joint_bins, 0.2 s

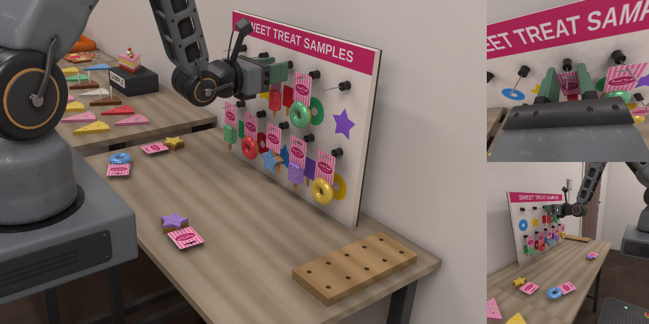R joints -19 37 123 20 -71 -7, 594 120 280, 100 1 0, 1 -100 0, 33. Torso joints 542. Camera -63 -700 571, 52 73 -43, 82 -57 3

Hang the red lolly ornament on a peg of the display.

128 128 128 128 128 128 168 128
